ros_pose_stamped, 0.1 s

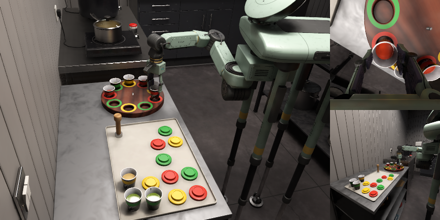R 590 -171 903, 0 0 -100, 77 -64 0, 50. Base. Camera 626 1120 1657, -6 -82 -57, -100 4 5
pose: {position: {x: 0.5901, y: -0.1710, z: 0.9028}, orientation: {x: -0.905, y: -0.425, z: 0.001, w: 0.001}}
gripper: {position: 0.0503}
base: {forward: 0.0000, left: 0.0000, turn_left: 0.000}

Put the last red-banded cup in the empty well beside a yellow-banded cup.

pose: {position: {x: 0.5902, y: -0.1708, z: 0.9001}, orientation: {x: -0.905, y: -0.425, z: 0.001, w: 0.001}}
gripper: {position: 0.0461}
base: {forward: -0.0002, left: -0.0001, turn_left: 0.000}
